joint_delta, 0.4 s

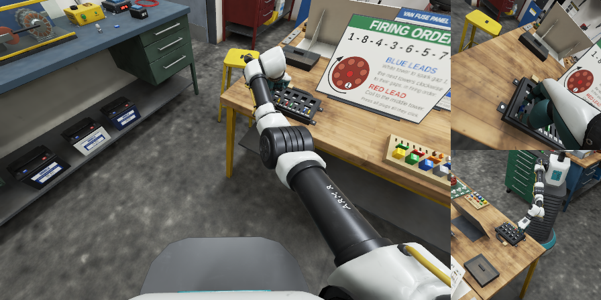R joints 68 -7 33 -30 -69 45, 744 -213 58, 3 -2 -100, 82 -58 3, 7, tips 15 31 124, 15 60 125, 6 45 63, -10 43 56, -21 41 52. Torso joints 301. Base. Camera 103 -3 530, 59 -1 -81, -1 -100 0

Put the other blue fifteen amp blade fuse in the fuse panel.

R496501499500505501493t502515495i502486496m500500499r500500500l500501499
